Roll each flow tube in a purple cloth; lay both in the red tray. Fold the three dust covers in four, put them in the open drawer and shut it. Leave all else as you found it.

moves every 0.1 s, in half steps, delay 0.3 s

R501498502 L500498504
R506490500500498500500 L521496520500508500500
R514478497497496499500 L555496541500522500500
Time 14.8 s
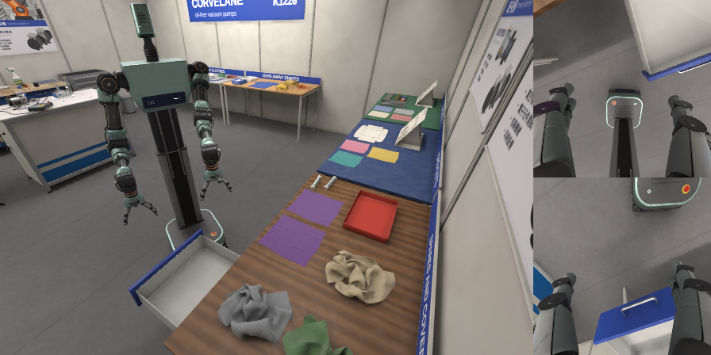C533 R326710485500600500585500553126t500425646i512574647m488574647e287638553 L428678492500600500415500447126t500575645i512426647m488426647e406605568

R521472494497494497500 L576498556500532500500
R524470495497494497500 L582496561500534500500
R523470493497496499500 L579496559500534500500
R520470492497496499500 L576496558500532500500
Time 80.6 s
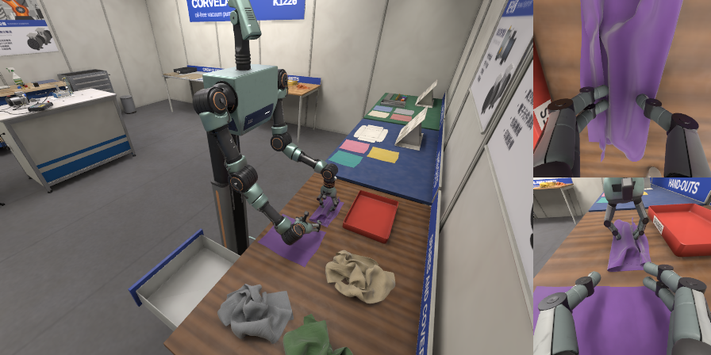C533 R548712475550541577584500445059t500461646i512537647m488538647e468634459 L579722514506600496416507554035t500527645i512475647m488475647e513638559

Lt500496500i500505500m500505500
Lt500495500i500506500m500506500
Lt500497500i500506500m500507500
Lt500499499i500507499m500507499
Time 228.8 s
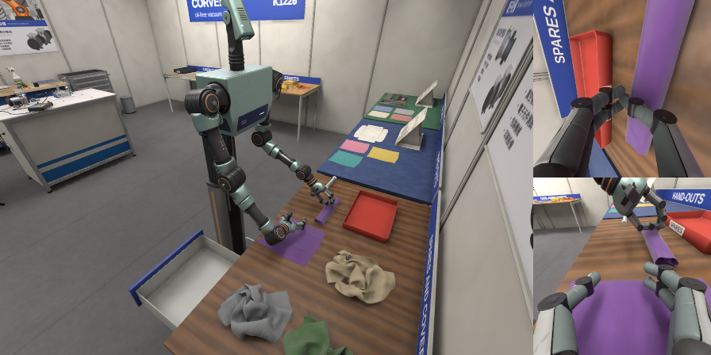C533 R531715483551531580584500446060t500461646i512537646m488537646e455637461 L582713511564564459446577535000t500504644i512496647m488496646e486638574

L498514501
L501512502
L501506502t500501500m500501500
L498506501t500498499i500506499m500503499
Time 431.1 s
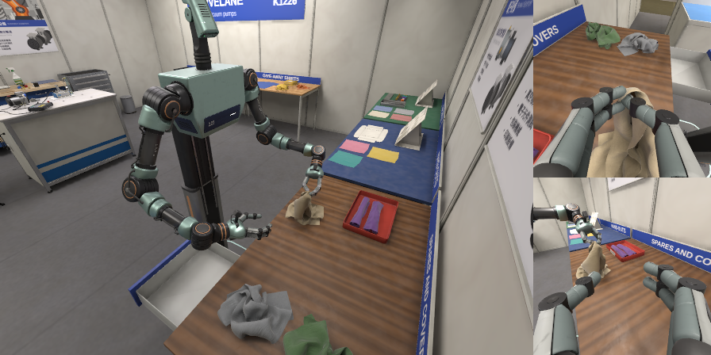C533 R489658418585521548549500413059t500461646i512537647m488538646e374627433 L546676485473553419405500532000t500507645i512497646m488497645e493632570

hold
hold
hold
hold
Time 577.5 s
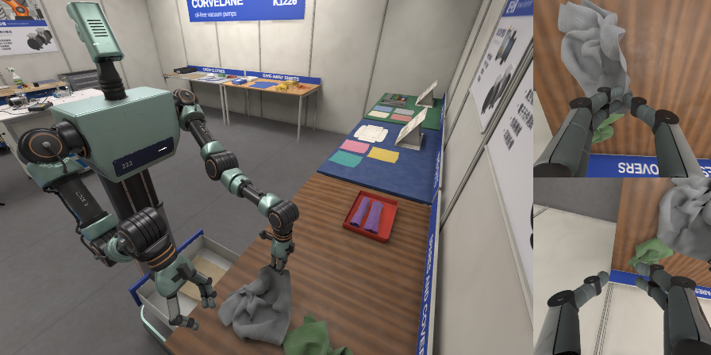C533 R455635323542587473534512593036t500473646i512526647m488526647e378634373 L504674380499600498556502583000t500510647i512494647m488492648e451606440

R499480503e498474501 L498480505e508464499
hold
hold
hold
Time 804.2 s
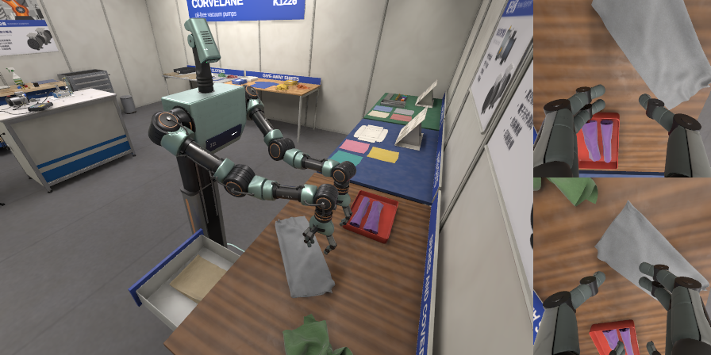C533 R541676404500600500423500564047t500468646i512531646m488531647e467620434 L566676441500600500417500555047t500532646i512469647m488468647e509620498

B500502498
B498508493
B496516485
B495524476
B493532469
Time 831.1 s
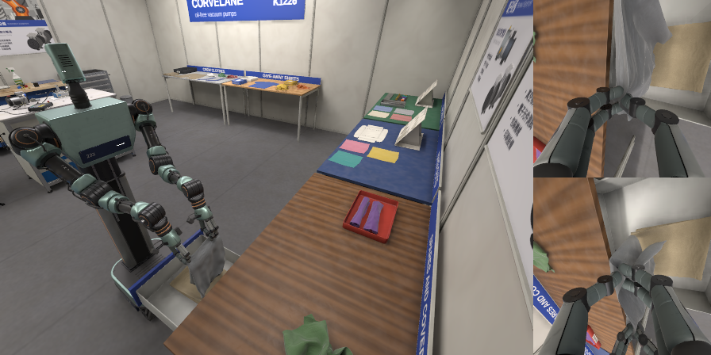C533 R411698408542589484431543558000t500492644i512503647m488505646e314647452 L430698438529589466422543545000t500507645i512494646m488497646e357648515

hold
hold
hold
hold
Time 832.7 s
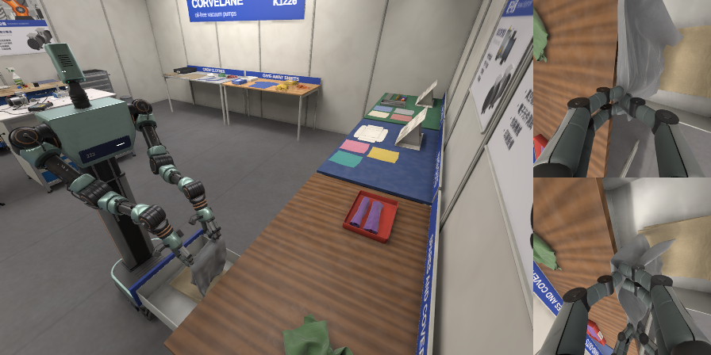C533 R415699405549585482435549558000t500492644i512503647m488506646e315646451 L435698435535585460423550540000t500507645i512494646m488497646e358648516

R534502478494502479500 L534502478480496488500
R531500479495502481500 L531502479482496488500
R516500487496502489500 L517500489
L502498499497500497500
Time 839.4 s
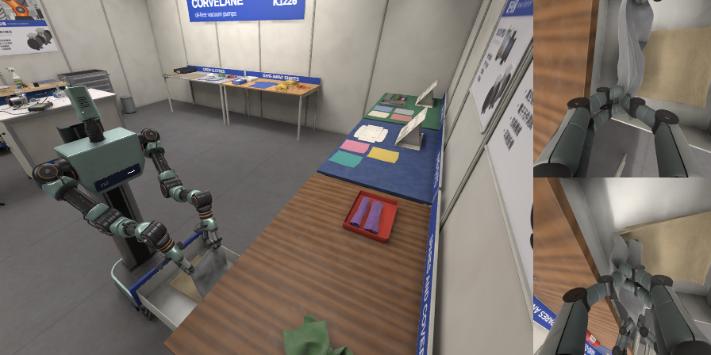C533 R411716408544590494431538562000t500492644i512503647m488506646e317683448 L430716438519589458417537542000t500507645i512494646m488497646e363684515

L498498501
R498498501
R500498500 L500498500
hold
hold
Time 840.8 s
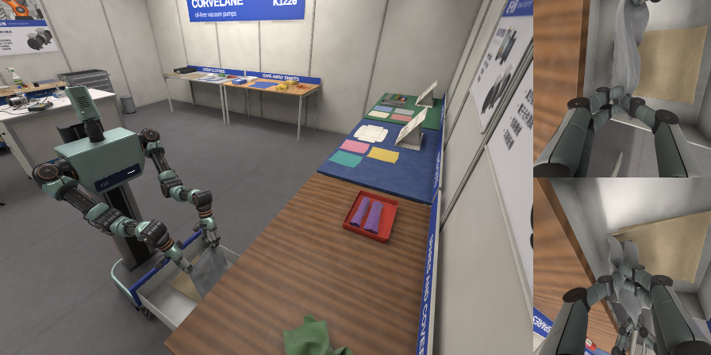C533 R408716410539592497428532562000t500492644i512503647m488506646e317682448 L428716440513591461416531544000t500507645i512494646m488497646e363684515

R480494514506496510500 L480494514508504510500
R480498514506496510500 L480498514508502510500
R479504512507498512500 L480504514508502510500t500476486
R479508512507498512500 L480508514508504510500
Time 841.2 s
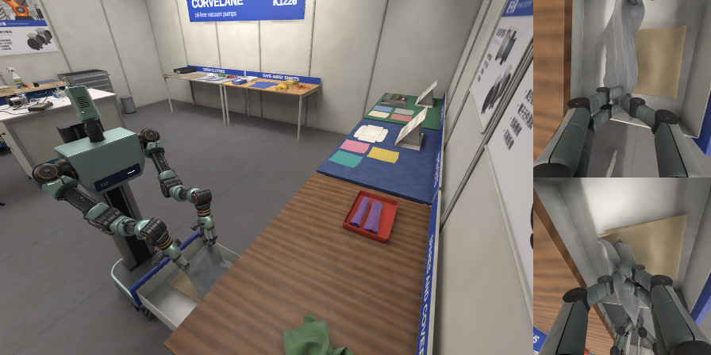C533 R404715413531595502425523562000t500492644i512503647m488505646e318681448 L423716443506594467416523549000t500507645i512494646m488497646e363683514

R481510512507498512500 L481508512508504510500
R480510514507498512500 L482508514509504512500
R482508514504498511500 L480508514509504512500
R480510514507496512500 L482508514508502510500
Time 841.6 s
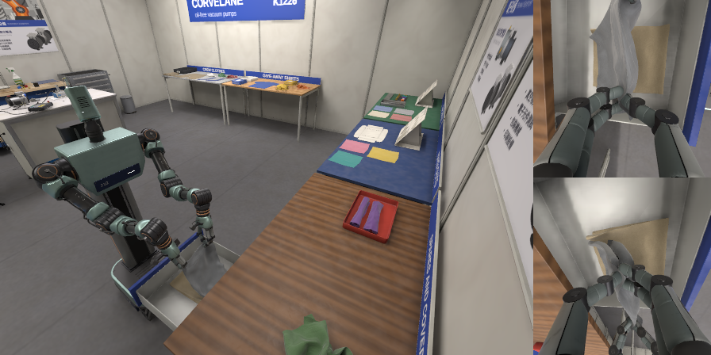C533 R400717416522597508422513561000t500492644i512503647m488505645e318681447 L419717446498596473415513552000t500506645i512494646m488497646e363683514

R480510514507496512500 L480510514508502510500
R481510512506498510500 L481512512509504512500
R483512511507498512500 L481514512509504512500
R483514511505498513500 L484512513508502510500
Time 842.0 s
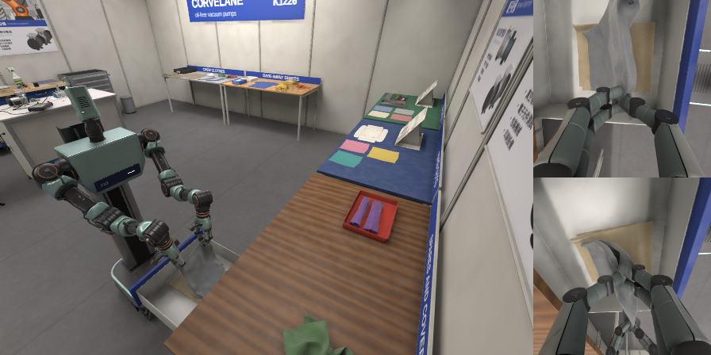C533 R396720419513598513420503560000t500492644i512503647m488505645e319680447 L415719448490597479416503554000t500506645i512494646m488497646e364682514

R484514513505498513500 L484514513510502509500
R482516514505498513500 L484514513510504509500
R483516511506498510500 L483514511510504509500
R483516511507498512500 L483516511508502510500
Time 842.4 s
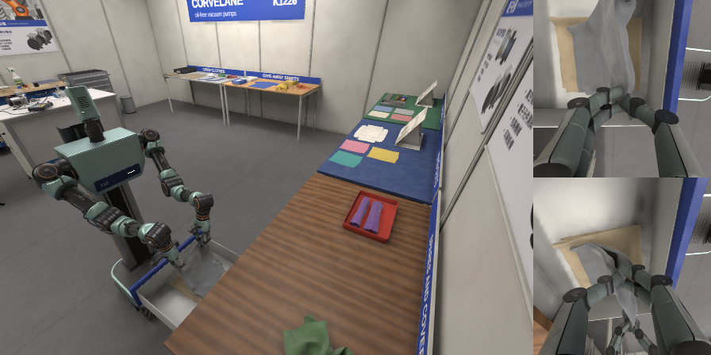C533 R392723421504598517419493558000t500492644i512503647m488505645e319679446 L411723451481597486417492556000t500506645i512494646m488497646e365681514

R483514511505498513500 L483516511508502510500
R487510510504498509500 L487512511507502508500
hold
L497498503
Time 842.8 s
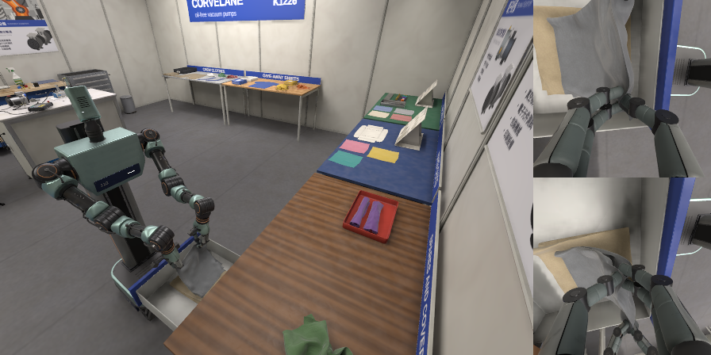C533 R388727423494597522419482557000t500492644i512503647m488505645e320677446 L407727453474596493420482557000t500506645i512494646m488496646e366680513

R496498501
hold
hold
R507486495497502493500 L507486495495500493500
R515476488492502486500 L515476488489498489500
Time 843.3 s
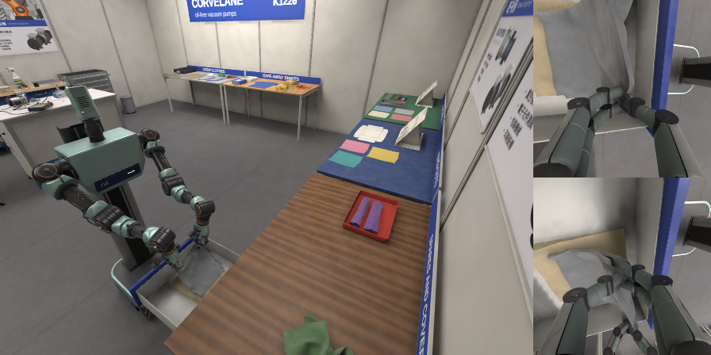C533 R387728424491597523420479556000t500492644i512503647m488505645e320677445 L406728454472596496420479557000t500506644i512494646m488496646e366679513

R516472485492502484500 L516472487487496488500
R515472488492504484500 L516472487488496485500
R516472487492504484500 L516472487488496485500
R516474487492502484500 L516474487487496488500
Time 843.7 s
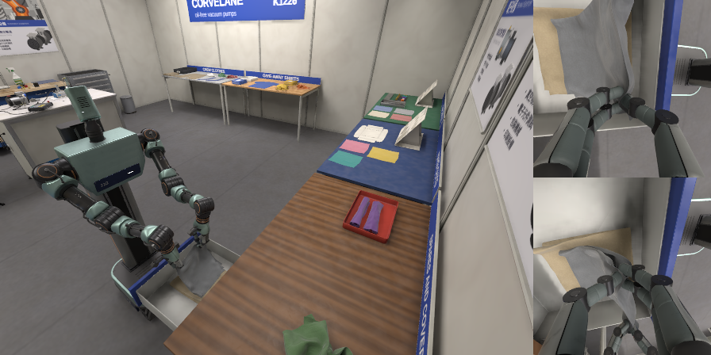C533 R390725422498598520419487557000t500492644i512503647m488505645e320678446 L409725452477597491419486557000t500506645i512494646m488496646e366680513

R516474487492502484500 L516474487487496488500
R516474487493504483500 L516474487488496485500
R516472485493504483500 L516472487488496485500
R516474485492502484500 L516474487489496487500
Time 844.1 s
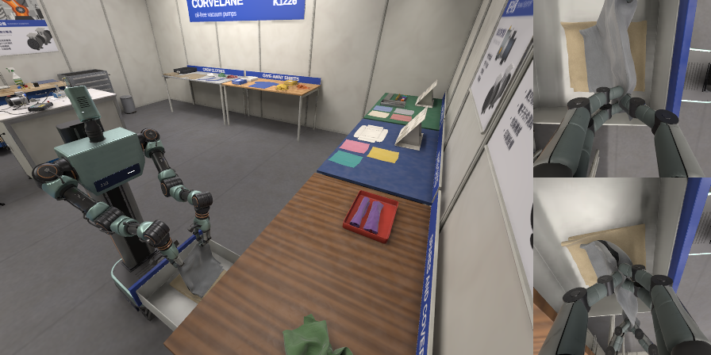C533 R394720419510598514420500560000t500492644i512503647m488505645e319680447 L413720449487597481416500555000t500506645i512494646m488496646e364681513

R520472486489504483500 L520472486489496487500
R522470485489504483500 L522470485488496485500
R524470484489504483500 L522470485488494485500
R523470482489504483500 L522472485490494487500
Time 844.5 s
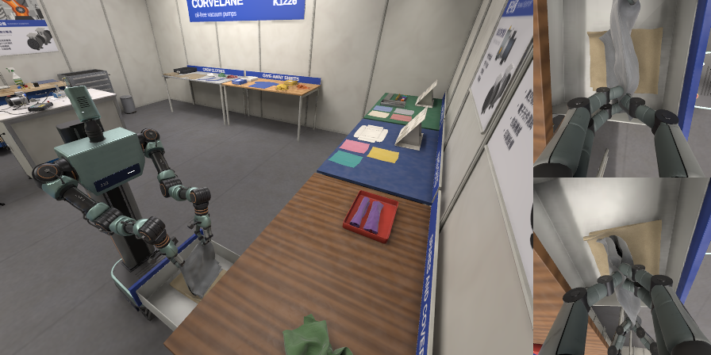C533 R399714415523597508422514561000t500492644i512503647m488505645e318681447 L417714445498596472415513552000t500506645i512494646m488497646e363682513

R523470482489504483500 L524470484490496485500
R522470485492504484500 L522470485488496485500
R522470485491504482500 L523470487488496485500
R524470484489504483500 L523470487490494485500
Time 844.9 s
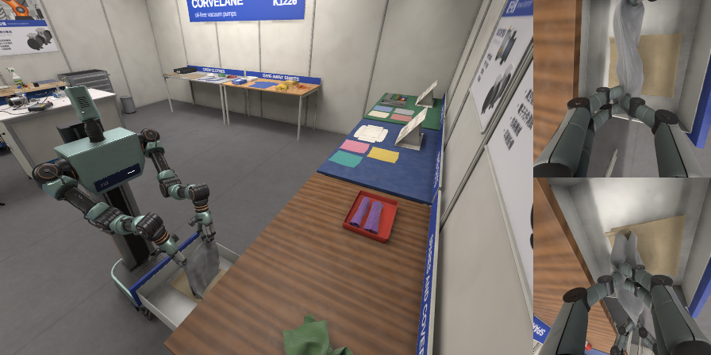C533 R404708411535593499427529562000t500492644i512503647m488505646e318681448 L423708441509593465416526547000t500506645i512494646m488497646e363682513

R524472484489504483500 L522470485490494485500
R524472484489506483500 L523472482488496485500
R525482482489506483500 L524482484489496487500
R529494480486504482500 L524492484491496488500
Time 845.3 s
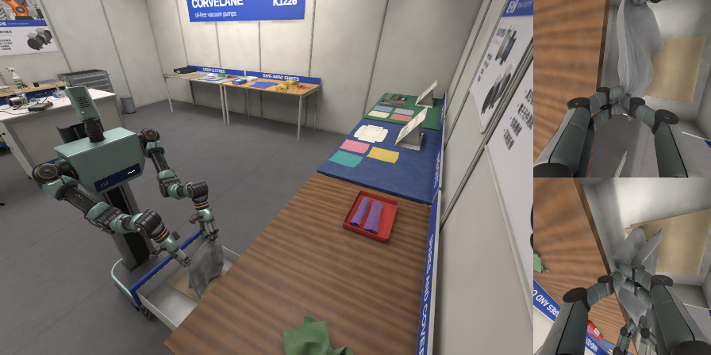C533 R410702407547588491433542561000t500492644i512504647m488506646e318681448 L429702438521588458418539541000t500507645i512494646m488497646e363681512

R529500480486504482500 L526498484492496486500
R529500480488504481500 L526498484492496486500
R531498479488506481500 L526498484490496487500
R529498480489506483500 L526498484491496488500
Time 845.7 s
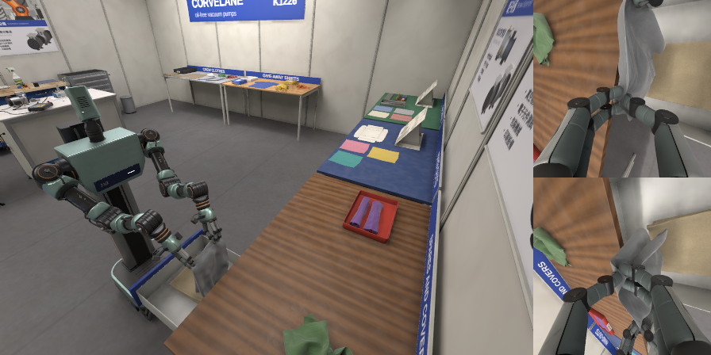C533 R417699403557580482441556559000t500492643i512504647m488506646e318681449 L435699433530582452421550535000t500507645i512494646m488497646e363681512

R529498480486504482500 L524500484491496488500
R530498478486504482500 L524498484490496487500
R531500479488506481500 L524500484490496487500
R527498481489506483500 L524498484491496488500
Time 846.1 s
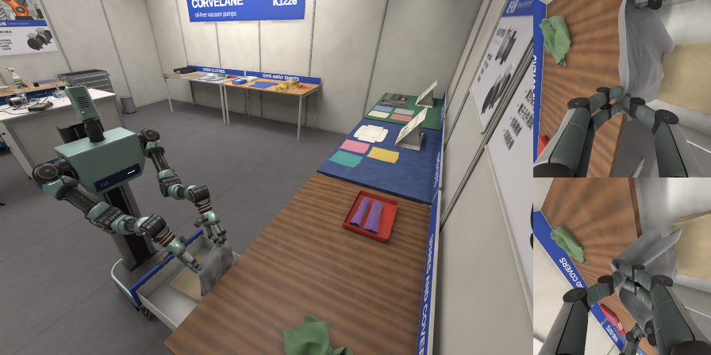C533 R424699398566570473452568556000t500493643i512504647m488506646e318682450 L441699429539576448425559530000t500507645i512494646m488497646e363680512

R515498490492502490500m500481490 L514498492495498493500
hold
R496496501499500498500 L497496503499500498500
R496496501
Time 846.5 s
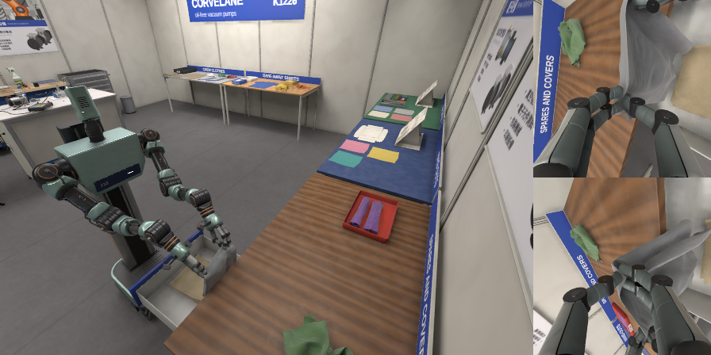C533 R431699393573558465463578551000t500493643i512504647m488506646e318682449 L447699425547569445430567523000t500507645i512494646m488497646e364679512

hold
hold
hold
hold
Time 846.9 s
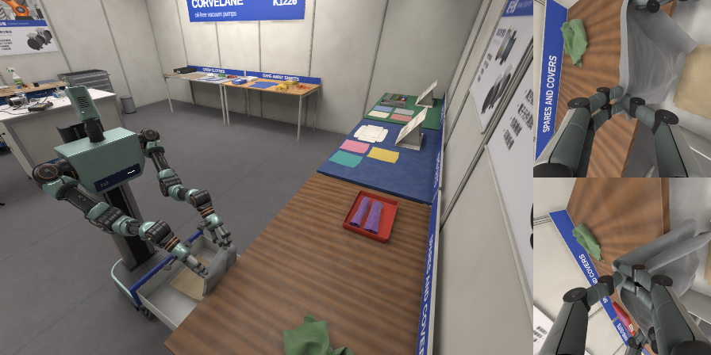C533 R431699393574557465463578550000t500493643i512504647m488506646e318682449 L447699425548568445430568523000t500507645i512494646m488497646e364680512

hold
hold
hold
hold
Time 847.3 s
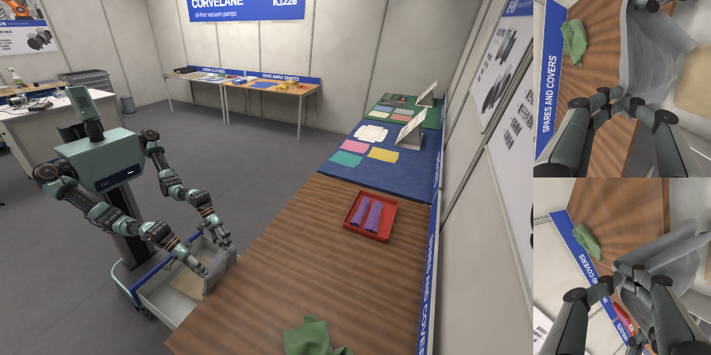C533 R431699393574557465463578550000t500493643i512504647m488506646e318682449 L447699425548568445430568523000t500507645i512494646m488497646e364680512

R496510501 L497510503
R494522502501500502500 L497522503501500502500
R495528504503500503500 L497528503
R495528504 L497526503
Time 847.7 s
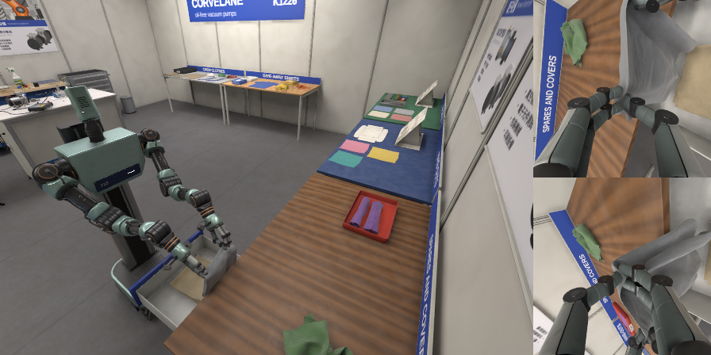C533 R431699393574557465463578550000t500493643i512504647m488506646e318682449 L447699425548568445430568523000t500507645i512494646m488497646e364680512

R493526503501500502500 L495526504
R493524505501500504500 L493522505501502502500
R488514509505498507500 L490514508503502503500
R481504512508496510500 L485508512504502505500
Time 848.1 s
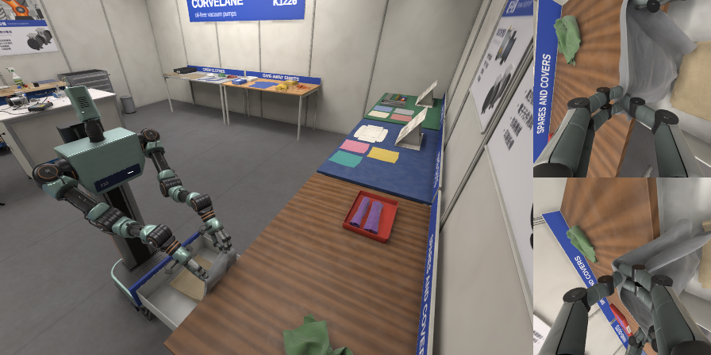C533 R431706394573559466462577551000t500493643i512504647m488506646e317683449 L447706425547569445429567523000t500507645i512494646m488497646e363681512

R477500513509496512500 L481502512505502507500
R476500516508498514500 L481500512505502509500
R478502515510498513500 L483500511505502509500
R478502515510496513500 L484502513505502507500
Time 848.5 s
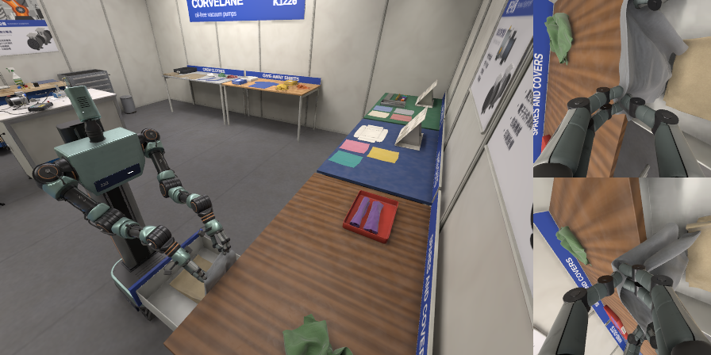C533 R428709395570565470456572553000t500493643i512504647m488506646e317684449 L444710427544572446428564526000t500507645i512494646m488497646e362683513

R478502515510496513500 L484502513505504507500
R478502515509496512500 L483502511505504507500
R479502512509498512500 L484504513505502509500
R479506512507498512500 L482506514505502509500
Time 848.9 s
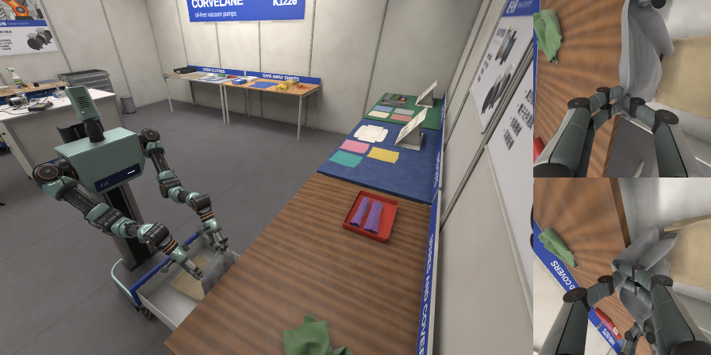C533 R423710399563573476448564557000t500493643i512504647m488506646e317684449 L441710429539576448425559530000t500507645i512494646m488497646e362683513

R480506514506498510500 L482506514505502509500
R480506514506496510500 L482506514505502509500
R480506514506496510500 L482506514505504509500
R479506512508498510500 L482506514505504509500
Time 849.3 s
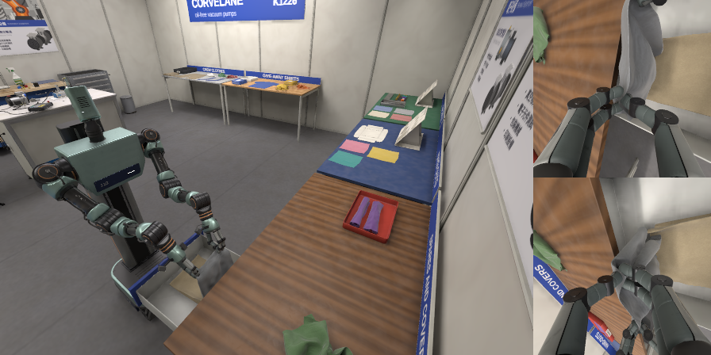C533 R419712402557580482441555559000t500492643i512504647m488506646e317683449 L437712432533581451422553534000t500507645i512494646m488497646e362684514

R482506514508498510500 L482506514505502507500
R481506512506498510500 L482506514505502507500
R480508514505498509500 L481508512507504508500
R480512514505498509500 L481510512507504508500
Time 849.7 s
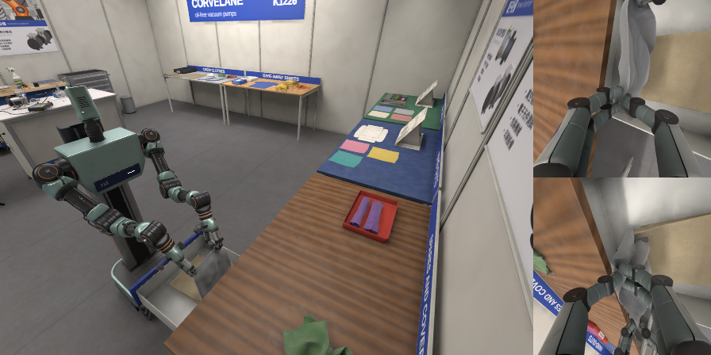C533 R414714405551585487436547561000t500492643i512504647m488506646e316684449 L433714435527585454420546538000t500507645i512494646m488497646e361685514

R482514514506498510500 L482512514508502510500
R481512512506498510500 L482512514508502510500
R481512512506496510500 L482512514507504508500
R480512514504496511500 L482512514505504509500
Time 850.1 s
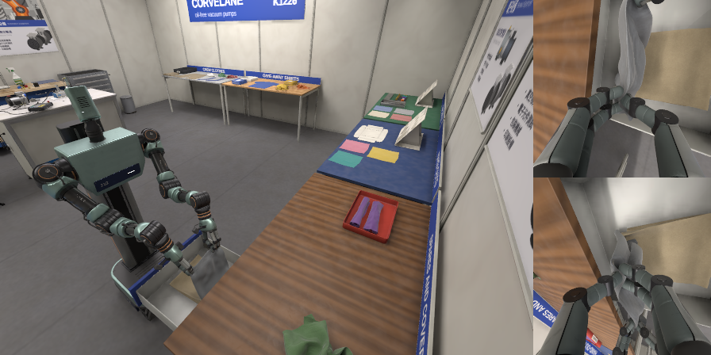C533 R410717407545589492432540562000t500492643i512504647m488506646e316684449 L429717437521588457418539541000t500507645i512494646m488497646e361685515

R482512514504498509500 L481512512505502509500
R482512514505498509500 L484512513507502508500
L488506509
R494500502501500502500
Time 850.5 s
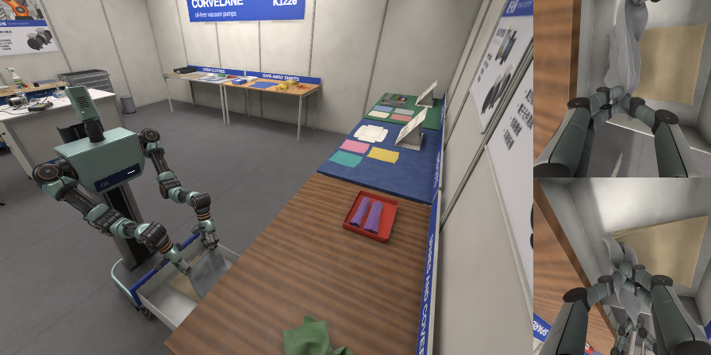C533 R406720410538592497428532561000t500492643i512504647m488506646e316684449 L426720440514591462416531545000t500506645i512494646m488497646e361686515

hold
hold
hold
hold
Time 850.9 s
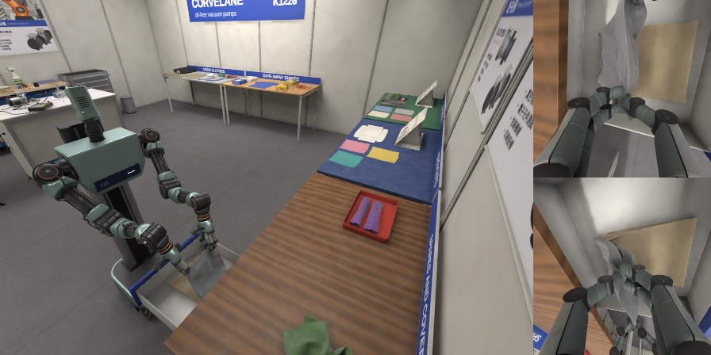C533 R405721411535594499426528562000t500492643i512504647m488505646e316685449 L424721441511593464416528547000t500506645i512494646m488497646e361686515

R493504505501500504500 L491504505503502503500
R487512510505498509500 L485512510505502509500
R483516511505498509500 L483516511505502509500
R483516511505498509500 L483516511507502508500
R484516513506498510500 L483516511507504508500
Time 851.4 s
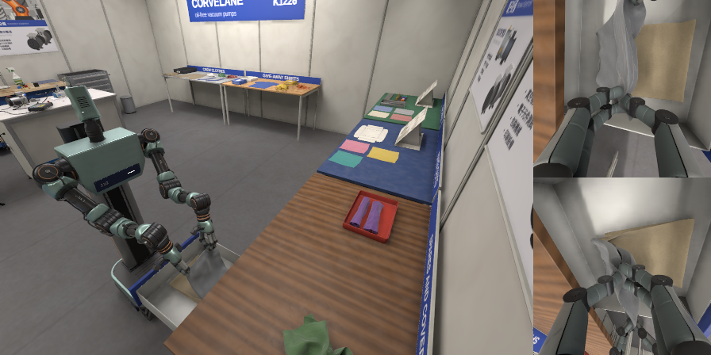C533 R404722412533594500426526562000t500492643i512504647m488505646e316685449 L423722442509593466416526548000t500506645i512494646m488497646e361686515

R483514511506498510500 L484514513507504508500
R483514511504498509500 L484514513505502509500
R484516513504498509500 L483514511505502509500
R484516513505498509500 L484516513507502508500
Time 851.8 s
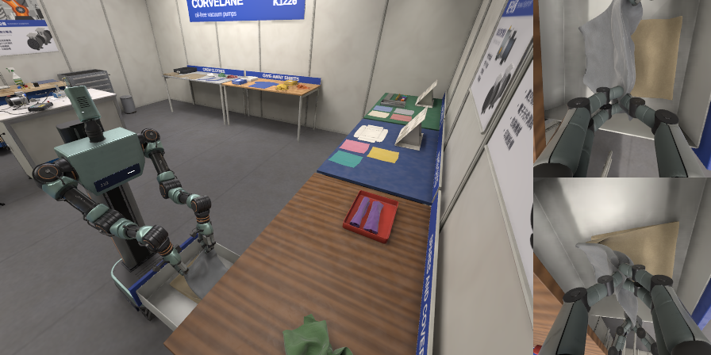C533 R400726414526596505423518561000t500492643i512504647m488505646e316685449 L419726444502596471416518551000t500506645i512494646m488496646e361686515

R485514510505498509500 L485514512507502508500
R485516510506498510500 L485516510508502510500
R485516510506498510500 L485518510507502508500
R485518510504498509500 L485518510507504508500
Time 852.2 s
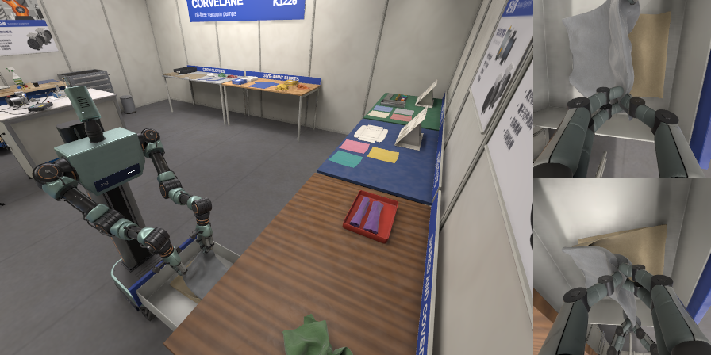C533 R397730417519598508421510561000t500492643i512504647m488505646e316685449 L416730446496597475415510553000t500506645i512494646m488496646e361686515

R485518510504498509500 L485518510507504508500
R485518512504498511500 L485516510507502508500
R487518510504498509500 L485518510507502508500
R485518510504498509500 L485518510507502508500
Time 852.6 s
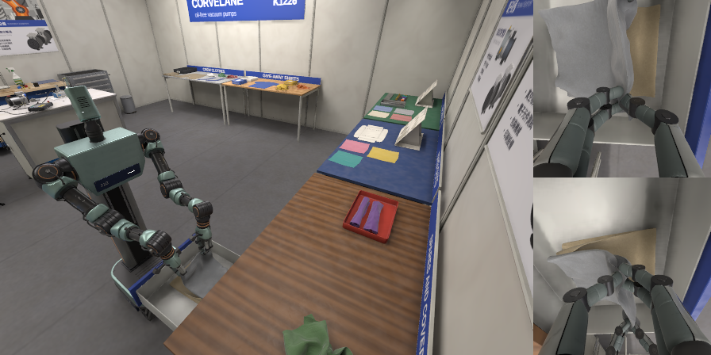C533 R394735419512599512420502560000t500492643i512504647m488505645e316684448 L413735448489598481416501555000t500506645i512494646m488496646e362685515

R485518510506498510500m500483491 L485518510507502508500
R485518510506498510500 L485518510507502508500
R485518510504500509500 L485518510507502508500
R485518510503500507500 L487518510507502506500
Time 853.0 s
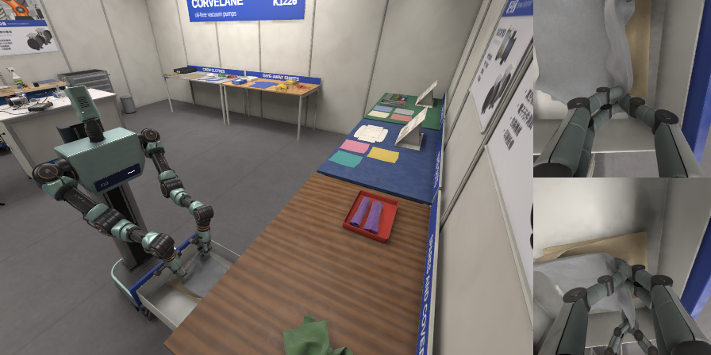C533 R391739421504599516419494558000t500492643i512504647m488505645e317683447 L410739451483598487417493556000t500506645i512494646m488496646e363684515

R485520512501498508500 L485518510506502504500
R485518510501498508500 L485518512506502504500
R485518512503500507500 L483520511506502504500
R485518510503500507500 L485518510506500504500
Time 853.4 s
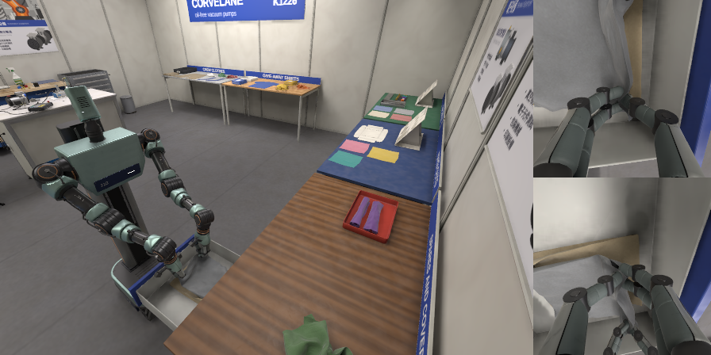C533 R388744423497598519419486558000t500492643i512504647m488505645e318681446 L407744452478597493419486556000t500506645i512494646m488496646e364682514

R487518510501498508500 L483518511506500504500
R487520510498498507500 L485520510508502503500
R488520509500500504500e507494497 L487520510
R491512505500500504500e507494495 L491510505503500501500
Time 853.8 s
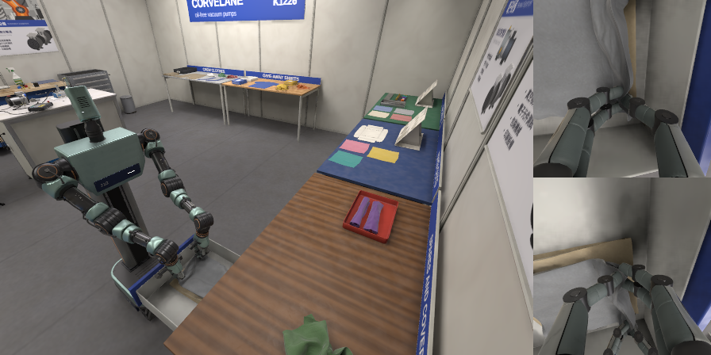C533 R385749425491597521420480557000t500492643i512504647m488505645e318680446 L404749455475597498420480556000t500506645i512494646m488496646e364682514

Re507492495
R496496501500500500500
R496498501
hold
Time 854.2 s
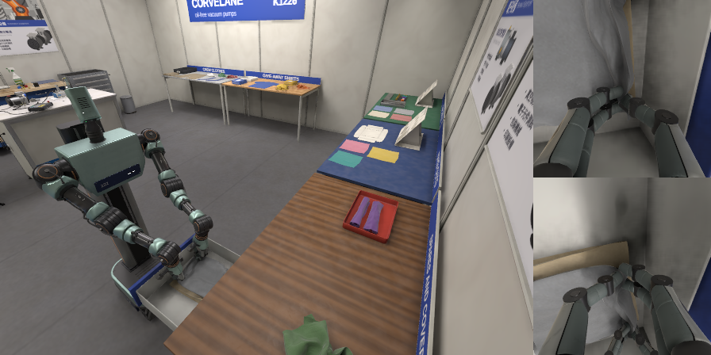C533 R383752426487597520421477556000t500492643i512504647m488505645e319679446 L402752456473596501420477556000t500506645i512494646m488496646e364682514

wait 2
Rt500519490i500481490m500485493 Lt500479488i500516492m500516492
Rt500508496i500493495m500495497 Lt500491494i500506496m500505496
Rt500495501i500507499m500507501 Lt500505500i500494500m500492500
Rt500491502i500512499m500511501 Lt500511501i500490501m500488501
Rt500490502i500511499m500512501 Lt500512501i500490501m500487501
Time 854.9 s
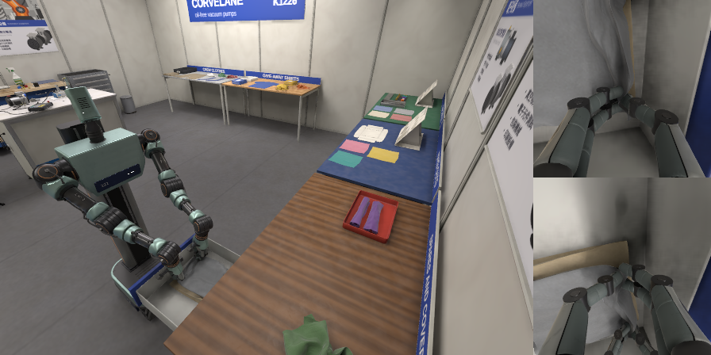C533 R383753426487597520421477556000t500492644i512504647m488505645e319679446 L402752456473596501420477556000t500506645i512494646m488496646e364682513

Rt500492502i500509500m500507501 Lt500508501m500492501
Rt500497501i500503501 Lt500502500i500498500m500497500
hold
Rt500501500
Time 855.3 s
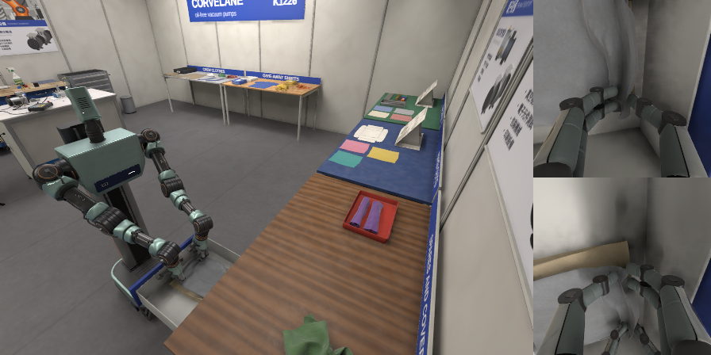C533 R383753426487597520421477556014t500484645i512515646m488515646e319679446 L401752456473596501420477556015t500517645i512485646m488485646e364682513

Ri500499500m500499500
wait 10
R496488501 L499488503499500498500
R496478501501500497500 L501480502497500499500
R496474501 L501476502496500500500
R497476499501500497500 L503476503
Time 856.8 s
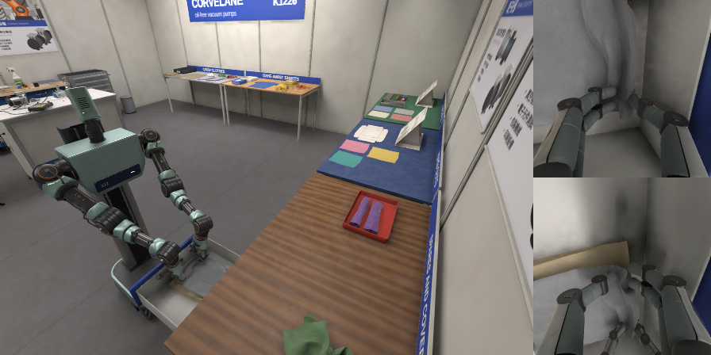C533 R383753426487597520421477556016t500483646i512516647m488516647e319679446 L401752456473596501420477556016t500517645i512484646m488484646e364682513

R497476499503500497500 L503478501498500501500
R497478499 L503478501497500499500
R498486501501500497500 L501486502497500499500
R499492503499500498500
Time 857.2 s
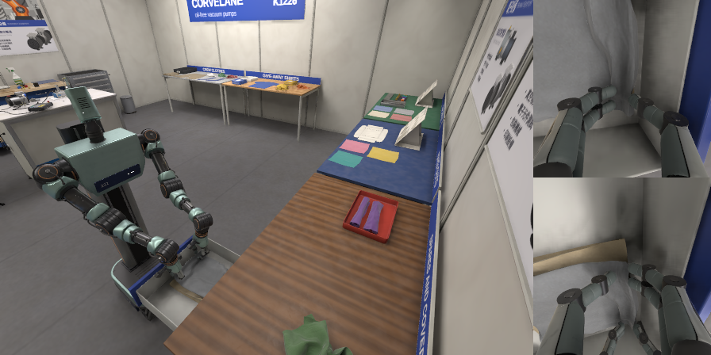C533 R383748426488597521420478556016t500483646i512516647m488516647e318682447 L402748456474596499420479556016t500517645i512484646m488484646e363684514

hold
L498498501
R498498501
hold
